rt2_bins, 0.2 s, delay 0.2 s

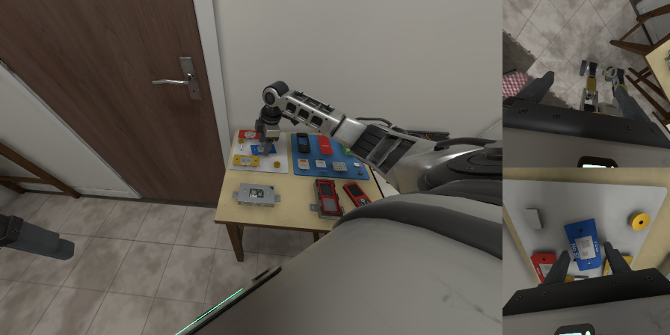R 492 -318 32, 6 9 -99, -94 34 -3, 62. L 273 205 252, 0 0 -100, 0 -100 0, 110. Base. Head -30 51. Camera 106 -38 484, 55 -31 -78, -50 -87 0

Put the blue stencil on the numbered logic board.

0 129 128 127 128 128 128 111 128 128 128 128 128 128 0 128 128 128 128 128
